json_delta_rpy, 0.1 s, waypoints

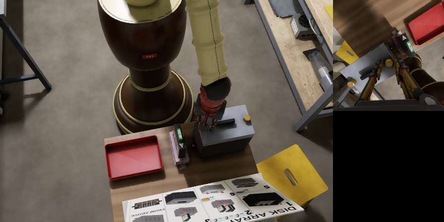R 567 159 220, -1 -1 -100, -44 -90 1, 33. Base. Camera 978 -26 1260, -42 5 -90, 15 99 -2

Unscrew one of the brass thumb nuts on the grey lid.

{"arm": {"position": {"x": -0.1, "y": -0.3, "z": -0.1}, "rotation": {"roll": 0.1, "pitch": -0.4, "yaw": -32.6}}, "base": {"forward": 0.0, "left": -0.8, "turn_left": 0.0}}
